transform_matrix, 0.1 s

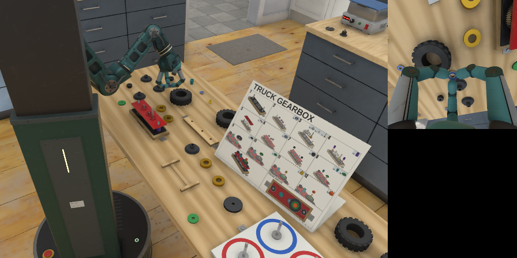R 236 -391 71, 0 0 -100, 44 90 0, 16, tips 0 -16 136, 15 8 136, -14 8 136. Base. Camera -987 -190 836, 75 -20 -63, -21 -98 5
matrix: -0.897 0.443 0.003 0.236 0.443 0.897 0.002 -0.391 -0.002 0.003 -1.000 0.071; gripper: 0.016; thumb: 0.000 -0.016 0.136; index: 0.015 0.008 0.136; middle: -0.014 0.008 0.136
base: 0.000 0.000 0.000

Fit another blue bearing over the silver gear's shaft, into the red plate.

matrix: -0.897 0.442 0.002 0.236 0.442 0.897 0.002 -0.391 -0.001 0.003 -1.000 0.076; gripper: 0.001; thumb: 0.000 -0.003 0.127; index: -0.002 -0.003 0.122; middle: 0.003 -0.003 0.122
